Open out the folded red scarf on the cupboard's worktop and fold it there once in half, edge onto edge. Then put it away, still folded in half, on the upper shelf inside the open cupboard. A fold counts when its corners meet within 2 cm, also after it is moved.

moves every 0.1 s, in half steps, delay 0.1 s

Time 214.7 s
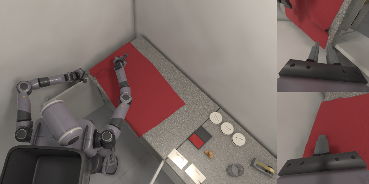C567 R456900499500561579587540470000e472859385 L391898457539576552453565441028e308834398

R550474436498502500500 L529464452479474484503
R562484428494506501500 L539470456481474480500e514480499
R567488423491508502500 L538476458481476480500e518488501
R572492420489510504500 L538478460483478481500e514494501
R574494418487510506500 L537482462483480481505
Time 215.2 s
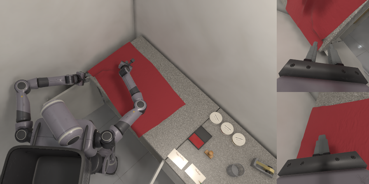C567 R470893480502563577585539466000e496856371 L398888444539579547479557421034e310828397

R574494418485512505500 L537484464485482481500
R574494418485514503500 L537486464485484483500
R574496418485514503500 L537488464485484483500
R576498416485514503500e541474430 L537490466485484483504
R574498418485514503500 L537492466485484483500
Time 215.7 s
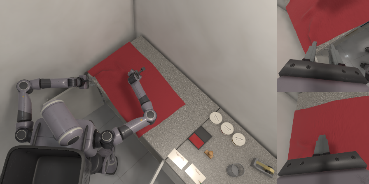C567 R489892458508573568579538451000e511852353 L408884434545578542503546411039e313828398

R574498418485516503500 L535492466484482485500
R572498418487514502500 L537494464486482485500
R572500418487512502500 L539496462486482485504
R572504418487512502500 L540496461487484483500
R570510417490514500500 L537496462486484485500
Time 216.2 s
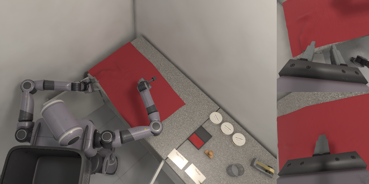C567 R509892435514580558570533437000e518847334 L418882425550577540524532408047e319830398

R570516417490514500500 L537496462486482485500
R570520417490512500500 L540496461486482485504
R568524419490512500500 L539498462486484485500
R566528417490512500500 L539498462488484486500e535508498
R566532419490512498500 L539498462489484484500e531506498
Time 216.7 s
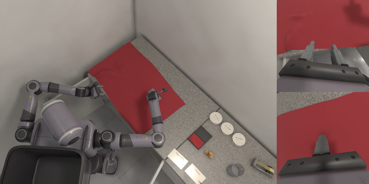C567 R528896413520585548562527426000e520843315 L429882414555574539542516410051e327833398

R565534421490512498500 L539500462488486486504
R560532426492510499500 L534500468490488488500
R553530434492510499500 L532498471492488488500
R542524447494508499500 L525498476494490491500
R532520459494506499500 L520500481495492493500
